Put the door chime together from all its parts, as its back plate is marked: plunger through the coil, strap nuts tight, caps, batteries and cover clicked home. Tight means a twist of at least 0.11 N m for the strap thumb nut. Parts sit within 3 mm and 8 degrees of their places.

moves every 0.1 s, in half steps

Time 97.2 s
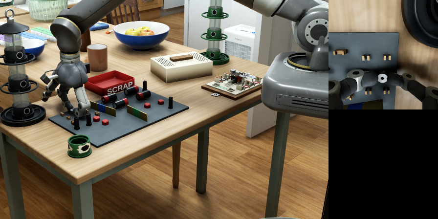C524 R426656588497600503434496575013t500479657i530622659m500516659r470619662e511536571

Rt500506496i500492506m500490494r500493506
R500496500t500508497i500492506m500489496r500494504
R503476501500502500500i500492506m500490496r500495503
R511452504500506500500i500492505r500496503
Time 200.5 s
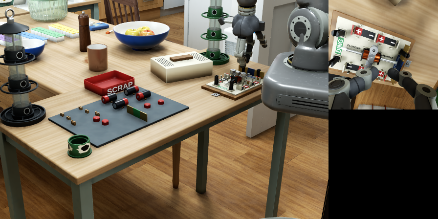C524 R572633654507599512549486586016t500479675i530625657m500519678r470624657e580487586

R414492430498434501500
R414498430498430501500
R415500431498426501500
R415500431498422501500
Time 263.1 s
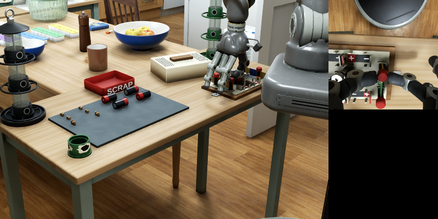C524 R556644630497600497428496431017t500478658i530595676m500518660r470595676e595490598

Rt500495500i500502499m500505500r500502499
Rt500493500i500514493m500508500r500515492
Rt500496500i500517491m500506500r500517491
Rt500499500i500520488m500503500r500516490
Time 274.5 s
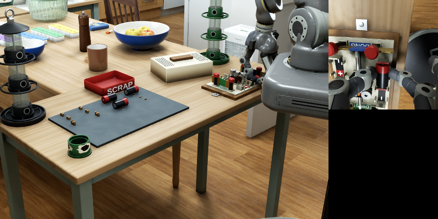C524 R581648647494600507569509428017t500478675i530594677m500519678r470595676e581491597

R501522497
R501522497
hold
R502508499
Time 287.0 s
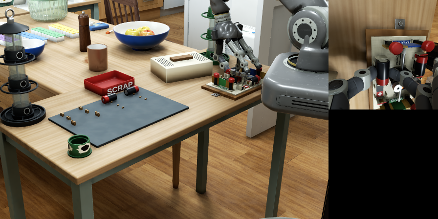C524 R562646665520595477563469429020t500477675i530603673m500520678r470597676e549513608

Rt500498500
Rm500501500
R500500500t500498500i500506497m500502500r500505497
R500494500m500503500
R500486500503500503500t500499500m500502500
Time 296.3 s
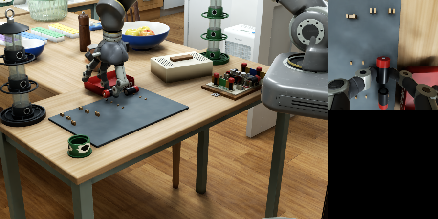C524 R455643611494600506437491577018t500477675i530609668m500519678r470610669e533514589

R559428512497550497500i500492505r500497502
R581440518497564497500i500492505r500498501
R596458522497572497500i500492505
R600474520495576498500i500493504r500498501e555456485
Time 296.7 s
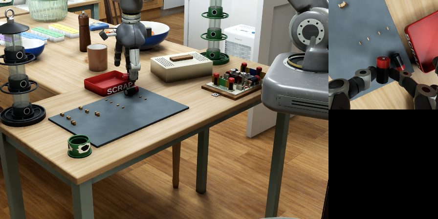C524 R474631615498600506482494598018t500477675i530600674m500519678r470607671e544501583

R602484521495578498500r500496502e552462489
R602490521495580498500
R600494522496584500500r500496502
R598498521496584500500r500496502
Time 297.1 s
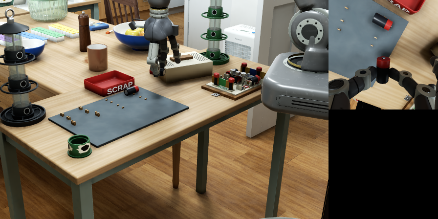C524 R497629620500600502544498590018t500477675i530597676m500519678r470603673e556493580

R598500521496584502500i500499500r500496502
R598500521496584502500r500496502
R598500521496584502500
R598500521497584503500i500498500r500497501
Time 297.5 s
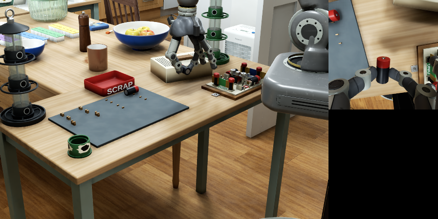C524 R518630624498600499590502543018t500477675i530596676m500519678r470598675e565488577

R600500520497584503500
R601500519499582503500r500497501
R602500521501580502500
R602500521502578504500
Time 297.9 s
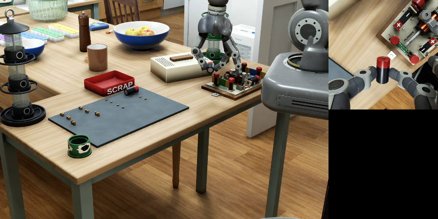C524 R541630629494600501598506480018t500477675i530594676m500519678r470595676e575485574

R604500520502574504500
R607500521501568502500
R604508520503562501500
R577532515502546499500
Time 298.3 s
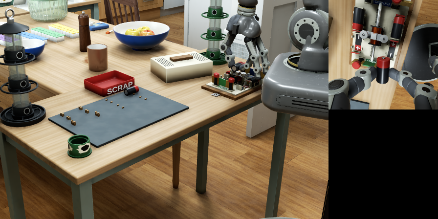C524 R562630633493600505578509439018t500477675i530594676m500519678r470595676e583483572

R549554510502528499500
R521556508501512497500
R507542501
R499522498500500500500
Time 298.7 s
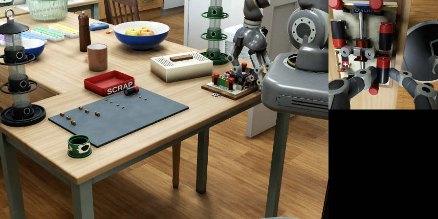C524 R568642634494600506570508429018t500477675i530594676m500519678r470595676e577486582

R499506498
hold
hold
hold
hold
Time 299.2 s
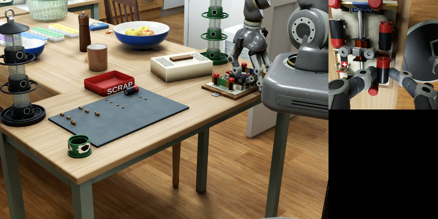C524 R568642634494600506570509429018t500477675i530594676m500519678r470595676e577487583

R500502500
R499504503500498500500
R499506503e503502512
R500508500e503502512
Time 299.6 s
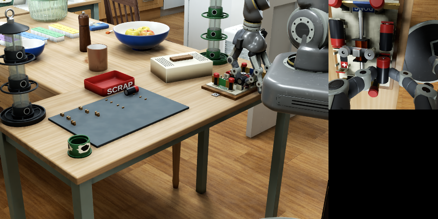C524 R568643635494600506570509429018t500477675i530594676m500519678r470595676e577487584

R502508499e500504509
R501508497
R500504500
hold
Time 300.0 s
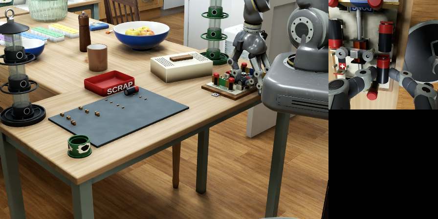C524 R568645635494600506570509429018t500477675i530594676m500519678r470595676e577488586

hold
hold
R499508498t500530486i500501500m500455474
R499516498t500531484m500453471
R499518498t500532484m500453471
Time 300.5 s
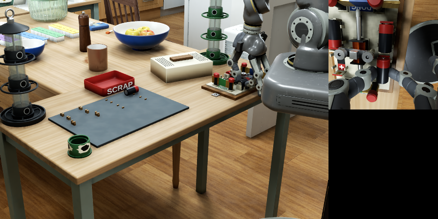C524 R568646635494600506570509429018t500478675i530595676m500519678r470595676e577488587

R499522498
R499526498
R499524498
hold
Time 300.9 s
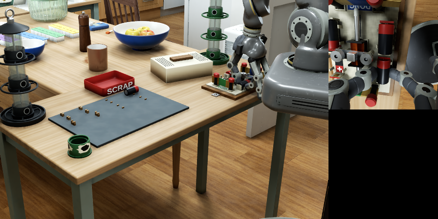C524 R568648635494600507570509429017t500478675i530595676m500519677r470595676e576489590

hold
R498508496
R498496496
R499496498
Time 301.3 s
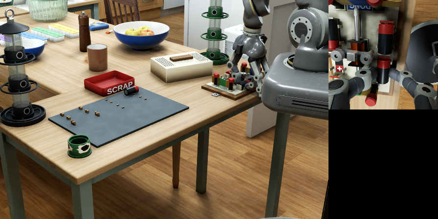C524 R568648635494600507570509430017t500478674i530595676m500519677r470595676e576489589

hold
hold
R500500500
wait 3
Rt500520492m500469485
Rt500503499m500494498
Rt500499500m500501500
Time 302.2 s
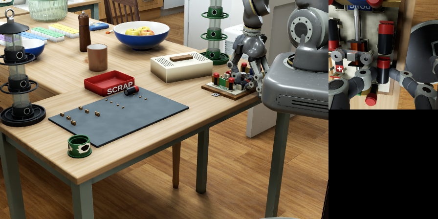C524 R568648635494600506570509429021t500476675i530595676m500521678r470595676e576489589

Rt500498500m500502500
Rt500497500m500503500
Rt500495500i500505497m500506500r500505497
Rt500494500i500516492m500506500r500516491
Ri500517491r500520488
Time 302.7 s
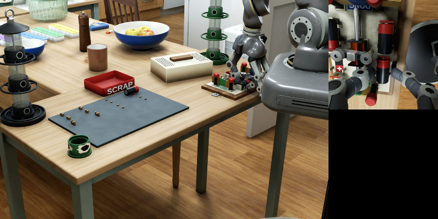C524 R568648635494600506570509429031t500472675i530601673m500526678r470601673e576489589

Rt500499501i500516490r500519488
Rt500500501i500514490r500514490
R497490499500498500500i500512491r500509493
R493468499500492500500m500499500r500505495
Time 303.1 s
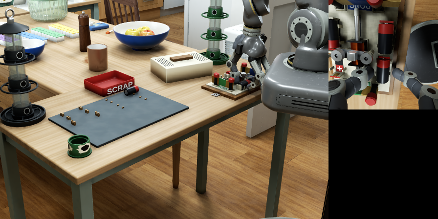C524 R568647635494600506571509430034t500470676i530621660m500528678r470621660e576489588

R477450498499478498500i500503497r500503497
R446442497498452496500i500502498
R418450494497432495500
R403466495497420495500i500504496
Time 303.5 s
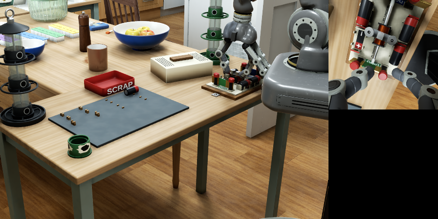C524 R557635634495600503590506457033t500470676i530622659m500527678r470624657e577485578

R398482494497412495500
R398494494497410495500
R400498494500408496500
R404500492501406497500i500504496
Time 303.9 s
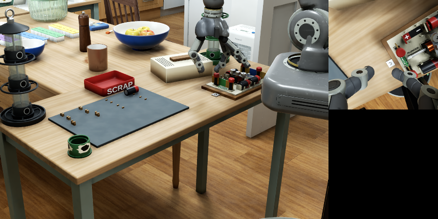C524 R537633633498600500599502517033t500470676i530622659m500527678r470624657e569488579

R406500493503406497500i500503497
R407500495503406497500
R406500493503406497500e471520518
R406500493505406497500i500503497e474520519
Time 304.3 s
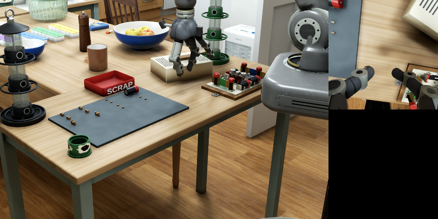C524 R513633631502600502554497584033t500470676i530621660m500527678r470624657e561492583

R406500493506408499500
R404500494505408502500
R403502495505410502500
R400504494505412502500i500503497
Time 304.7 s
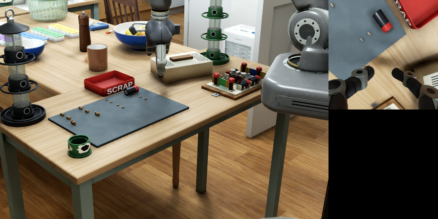C524 R492633630499600507484493599033t500470676i530621661m500527678r470624657e554497587

R402512493505418502500
R412524495504430505500
R432534496503446505500i500503497
R462538498502466504500
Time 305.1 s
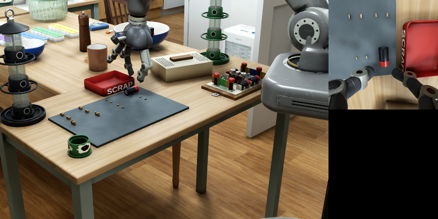C524 R474637628494599508439490578033t500470676i530619662m500527678r470624657e546505593

R484534499501482502500i500503497
R496518500501494502500i500506494
hold
hold
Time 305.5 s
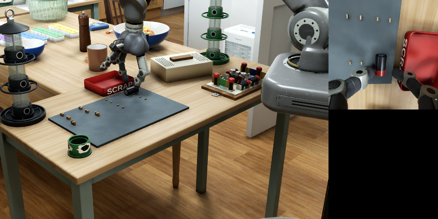C524 R470642628492599508429489570033t500470676i530618662m500527678r470624657e544508595

hold
R502516499500502500500
R502530499500504500500
R499534498
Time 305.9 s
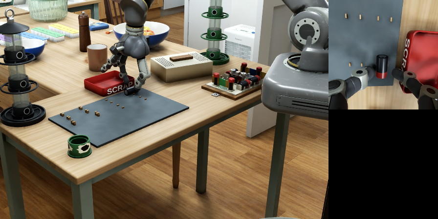C524 R470645628492599508430489570033t500470676i530619662m500527678r470624657e542509595

R500528500
R502518499
hold
R500500500
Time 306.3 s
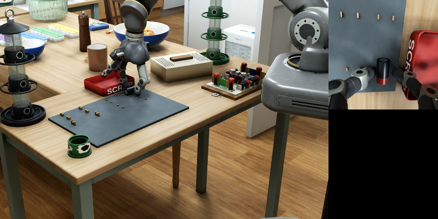C524 R470650628492599508431489571033t500471676i530619662m500527678r470624657e540511596

hold
Rt500504500m500496500
Rt500505500m500495500
Rt500505500m500495500
Rt500505500m500495500
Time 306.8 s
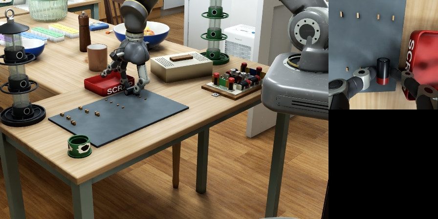C524 R470650628492599508431489571024t500475676i530619662m500522678r470624657e540511596

Rt500505500m500495500
Rt500501500m500499500
Rt500508497i500504496m500487495r500498502
Rt500517493i500501500m500474488r500496504
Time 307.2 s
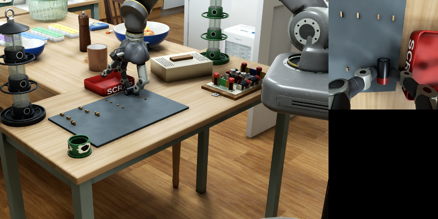C524 R470650628492599508431489571020t500477676i530618662m500520678r470623658e540511596

R500496500t500523489i500497503m500465482r500492506
R503478501500506500500i500494505r500492506
R512458503501516502500t500523490i500492506r500492506
R536446510501540502500i500493505m500466483r500492505
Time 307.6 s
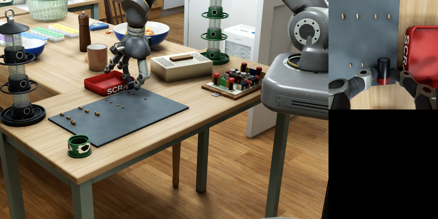C524 R472644628492599509438488578018t500478675i530611668m500520677r470614665e543508594

R561446518503566501500t500522491r500492505
R575460523505582502500i500499500r500492505e529458458
R581476526507588501500i500501499r500493504
R581488526506592499500r500493504
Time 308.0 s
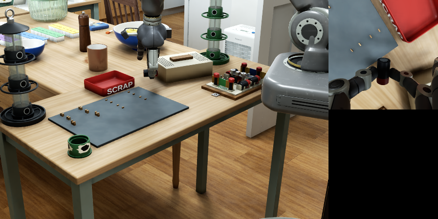C524 R489636634499599516497484599018t500478675i530604673m500519677r470604671e549499585

R580494525505594497500r500493504
R578498525505594497500
R574500527505594496500r500494503
R574500527504594494500
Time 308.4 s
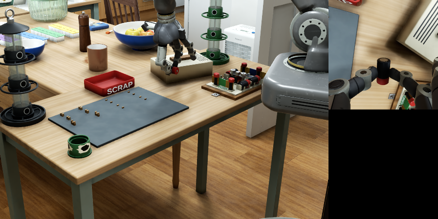C524 R507635640512598515564480575018t500478675i530603673m500519677r470597675e548498580

R574502525504596494500
R574502527503596492500e487514510
R575500529503594492500e490514520
R578500530501592493500r500499501
